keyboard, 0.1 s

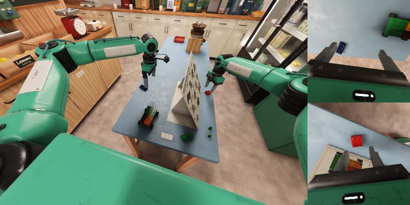R 404 511 563, -1 100 -1, 26 -1 -96, 52. L -23 403 521, 0 100 0, -35 0 -94, 110. Base. Head 17 50. Camera 574, 0 77 64, 100 0 0

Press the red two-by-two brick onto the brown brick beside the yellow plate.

R> d2 f2 w2
